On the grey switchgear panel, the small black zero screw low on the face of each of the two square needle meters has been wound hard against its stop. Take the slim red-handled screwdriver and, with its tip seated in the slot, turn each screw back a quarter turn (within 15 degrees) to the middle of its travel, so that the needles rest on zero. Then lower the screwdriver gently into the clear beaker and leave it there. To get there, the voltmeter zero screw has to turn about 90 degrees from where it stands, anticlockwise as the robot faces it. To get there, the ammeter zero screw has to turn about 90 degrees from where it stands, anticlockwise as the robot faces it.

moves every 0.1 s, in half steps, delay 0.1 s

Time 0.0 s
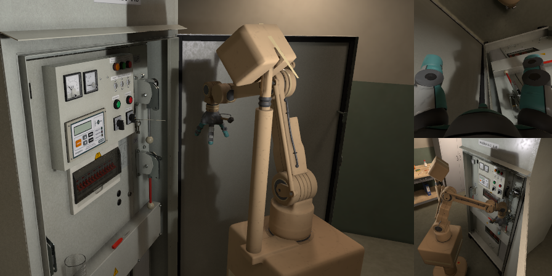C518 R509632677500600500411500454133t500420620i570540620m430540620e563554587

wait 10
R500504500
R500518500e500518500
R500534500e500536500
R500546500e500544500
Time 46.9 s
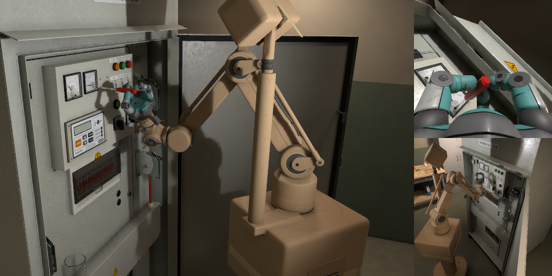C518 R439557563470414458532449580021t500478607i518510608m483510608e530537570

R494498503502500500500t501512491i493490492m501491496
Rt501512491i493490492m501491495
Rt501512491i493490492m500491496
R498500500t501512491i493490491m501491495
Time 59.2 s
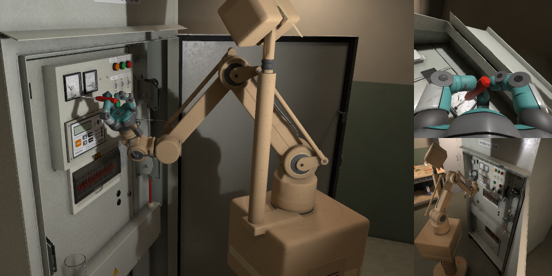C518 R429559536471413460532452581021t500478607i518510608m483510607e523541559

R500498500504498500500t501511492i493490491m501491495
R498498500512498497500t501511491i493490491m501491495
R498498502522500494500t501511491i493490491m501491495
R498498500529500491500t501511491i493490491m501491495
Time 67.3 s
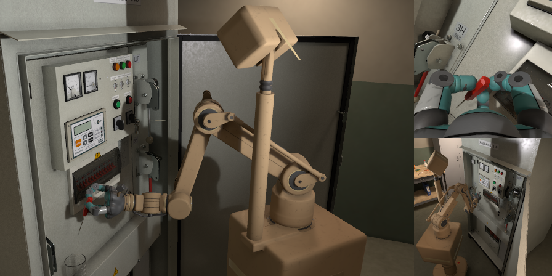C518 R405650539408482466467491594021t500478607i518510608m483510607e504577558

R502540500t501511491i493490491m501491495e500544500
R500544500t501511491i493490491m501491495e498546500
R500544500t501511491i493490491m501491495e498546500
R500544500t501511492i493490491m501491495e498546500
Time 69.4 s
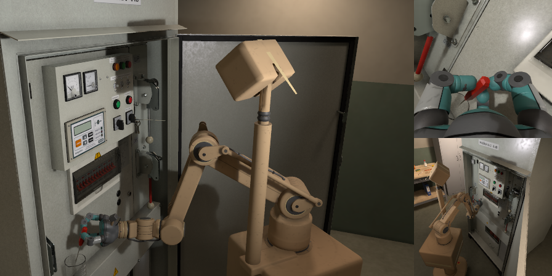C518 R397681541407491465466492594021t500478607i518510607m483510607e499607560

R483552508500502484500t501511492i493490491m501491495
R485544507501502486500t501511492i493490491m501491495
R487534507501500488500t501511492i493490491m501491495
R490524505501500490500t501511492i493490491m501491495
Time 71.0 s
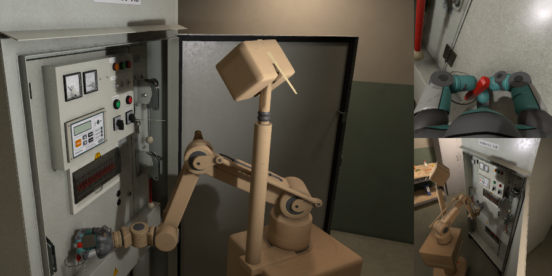C518 R392696543406505466466496594021t500478607i518510607m483510607e496614561

Rt501511492i493490491m501491495
Rt501511492i493490491m501491495
Rt501511492i493490492m501491495
Rt501511491i493490491m501491495
Rt501511491i493490491m501491495
Rt501508495i494495495m502495497
Rt500502499i499498499m500499499
Rt500499500i500500499m499500500
Ri500500499
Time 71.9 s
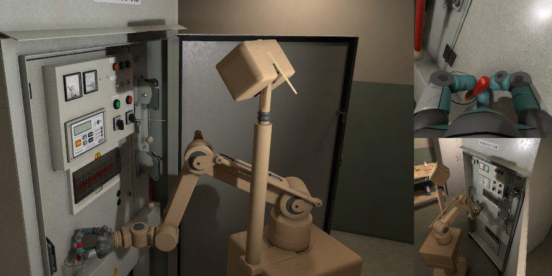C518 R392696543406505466466496594023t500476608i519511608m483510608e496614561

Rt500500499i500500499m499501500
Rt500500499i501500499m498501500
Rt500499499i502501499m497502500
Rt500499499
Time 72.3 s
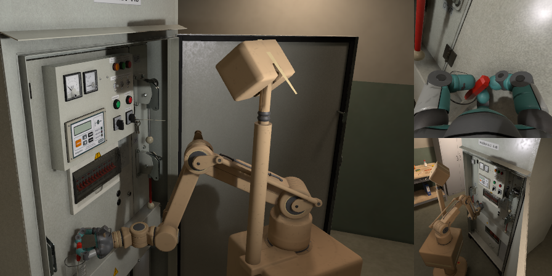C518 R392696543406505466466496594025t500475608i520511607m482511607e496614561

R502498500
R506494501
R510490503
R519484508
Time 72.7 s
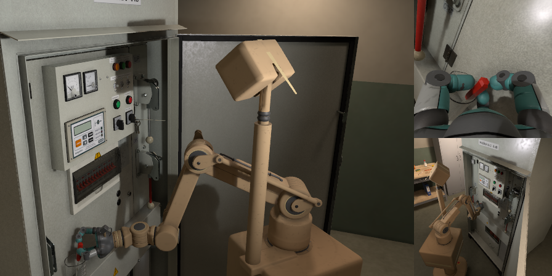C518 R393695544406505466466496594028t500474607i521512607m480512607e497613561

R529476511500498500500t500500501i501500501m499501501
R539464512500494500500m498501501
R549452511500490500500t500500502i502501502
R565446510500486500500t500499502i502501502m498501502
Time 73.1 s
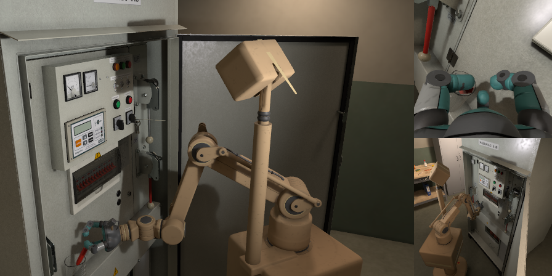C518 R401687546408505462462496592030t500474608i521512608m479512608e501604564

R575446507500484500500m498501501
R579448503500484500500
R572456497500486500500
R552468495500490500500
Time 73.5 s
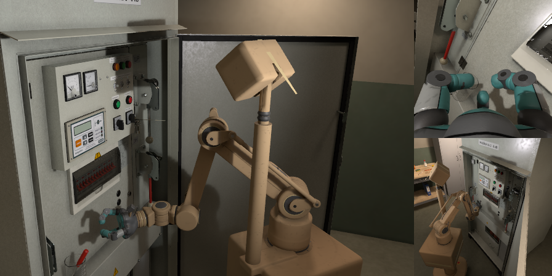C518 R418677547412506452452496588032t500473610i523513609m477513609e510592567

R530480495500494500500
R512490497
hold
hold
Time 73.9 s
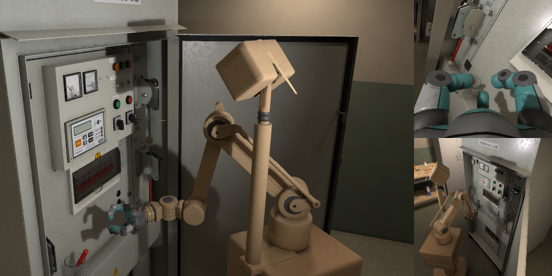C518 R422674546414506450450496586033t500473610i523513609m477513609e513589568

hold
hold
hold
hold
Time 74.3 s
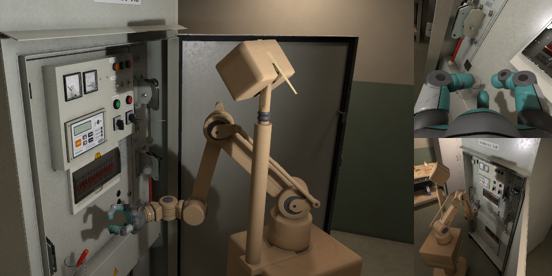C518 R422674546414506450450496586033t500473610i523513609m477513609e513589568

hold
hold
hold
hold
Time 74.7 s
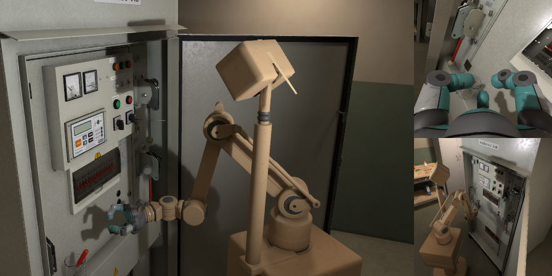C518 R422674546414506450450496586033t500473610i523513609m477513609e513589568

done
